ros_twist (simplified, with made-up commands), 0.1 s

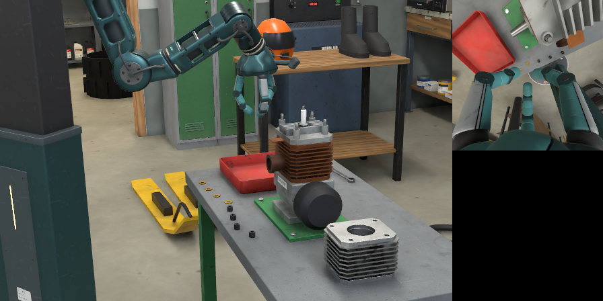R 361 -284 255, 3 1 -100, -99 15 -3, 24, tips 0 -23 152, 16 9 151, -16 9 151. Base. Camera -1030 -1163 664, 78 55 -30, 57 -82 -3

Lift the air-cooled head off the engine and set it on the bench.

twist: {linear: {x: -0.004, y: -0.075, z: 0.042}, angular: {x: 0.01, y: 0.00, z: -0.23}}
gripper: {position: 0.027}
thumb: {thumb_x: 0.000, thumb_y: -0.018, thumb_z: 0.017}
index: {index_x: 0.036, index_y: 0.018, index_z: 0.018}
middle: {middle_x: -0.035, middle_y: 0.017, middle_z: 0.018}
cmd_vel: {linear: {x: 0.000, y: 0.000}, angular: {z: 0.00}}
